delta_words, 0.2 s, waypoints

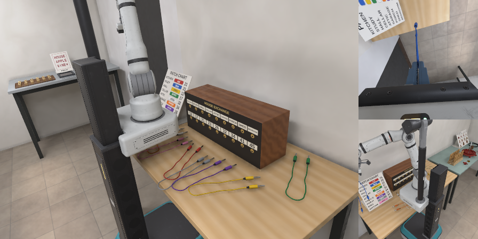R -338 187 1569, -11 97 23, -92 -1 -38, 3. Base. Camera 682, -5 43 90, 99 11 0

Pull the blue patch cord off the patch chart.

R right 0 close 2 B500500500
